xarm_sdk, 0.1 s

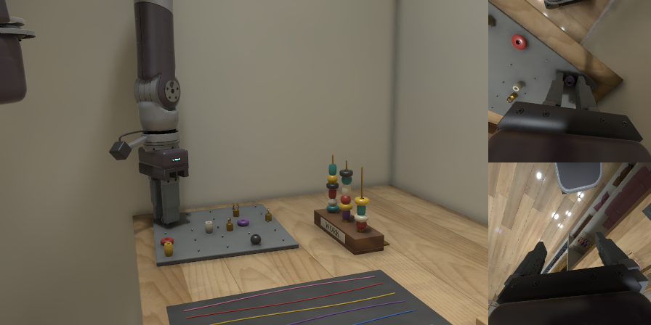R 325 -126 221, 0 0 -100, 0 100 0, 94. L 69 488 28, 0 -2 -100, -94 35 -1, 26. Base. Camera 590 -124 291, -49 85 -21, 87 49 -4
right.set_servo_cartesian([325.3, -125.7, 221.2, -179.9, -0.1, -180.0])
right.set_gripper_position(850)
left.set_servo_cartesian([69.2, 487.9, 28.0, -179.7, -0.9, -110.7])
left.set_gripper_position(239)
base.move(0.0, 0.0, 0.0)

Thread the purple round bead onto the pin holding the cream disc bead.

right.set_servo_cartesian([325.0, -126.0, 221.3, -180.0, 0.0, -180.0])
left.set_servo_cartesian([69.4, 487.4, 22.0, -179.7, -0.7, -110.8])
